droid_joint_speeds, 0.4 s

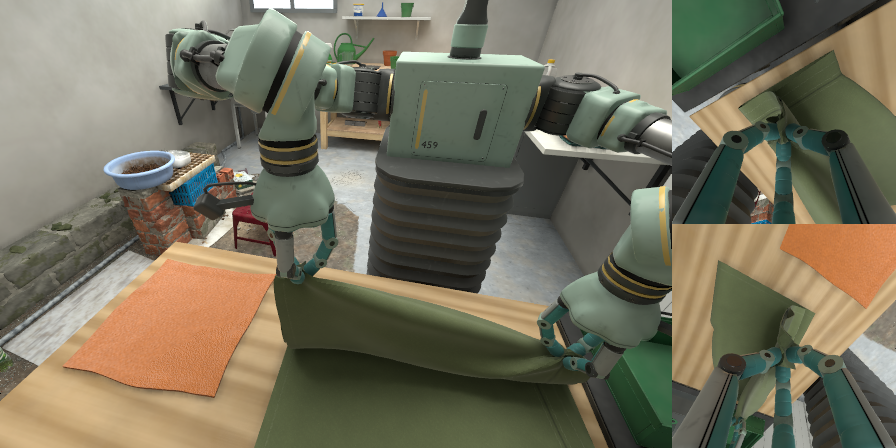R joints 107 38 -96 93 -114 115 15, 521 -209 1077, -1 1 -100, -100 -3 1, 5, tips 0 -10 145, 9 5 147, -9 4 146. L joints 84 39 -84 106 -130 116 31, 473 178 951, -5 0 -100, 100 4 -5, 6, tips 0 10 145, 9 -6 145, -11 -7 145. Torso joints 378. Base. Camera 805 -93 1358, -80 -19 -57, -23 97 1

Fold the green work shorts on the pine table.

[-0.19, -0.19, -0.06, -0.43, -0.05, -0.19, -0.20, 0.73, 0.000, 0.000, 0.000, 0.000, 0.000, 0.000, 0.000, 0.000, 0.000, -0.05, -0.11, -0.06, -0.36, 0.10, 0.00, -0.19, 0.77, 0.000, 0.000, 0.000, 0.000, 0.000, 0.000, 0.000, 0.000, 0.000, 0.000, 0.000, 0.000, 0.000]
